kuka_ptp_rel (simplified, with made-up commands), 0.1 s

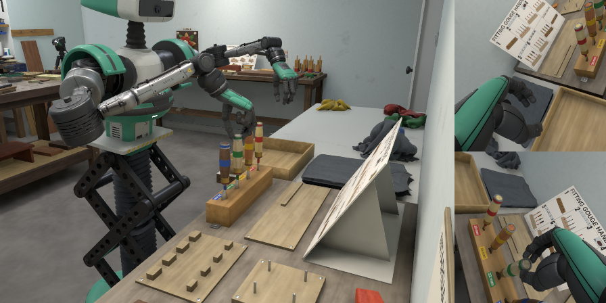R joints 76 54 -59 122 73 -74 24, 451 -92 227, 0 1 -100, 76 65 0, 18, tips 15 29 125, 24 62 126, 6 62 125, -10 42 59, -21 40 53. L joints 77 91 -58 118 102 -65 -7, 436 317 251, 0 -1 -100, -82 57 0, 36, tips 15 -21 124, 24 -72 125, 6 -72 125, -9 -40 66, -21 -39 59. Torso joints 275. Base. Camera 901 -1038 524, -43 84 -32, 89 45 0

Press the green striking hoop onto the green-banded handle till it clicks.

R: GRIP(2.8)
R: SET_thumb({thumb_x -0.5, thumb_y -2.5, thumb_z 0.5})
R: SET_index({index_x 0.0, index_y 1.5, index_z 0.5})
L: GRIP(35.9)
